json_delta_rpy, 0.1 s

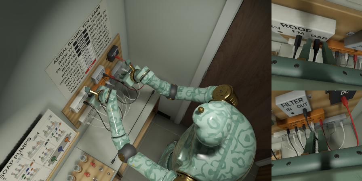R 578 -139 427, 70 -5 -71, -6 -100 1, 8. L 678 38 394, 67 0 -74, 0 -100 0, 28. Base. Camera 191 357 1593, 22 -36 -91, -87 -49 -2

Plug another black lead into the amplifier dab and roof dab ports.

{"right": {"grip": 0.08}, "left": {"position": {"x": -0.5, "y": 0.1, "z": -0.1}}}
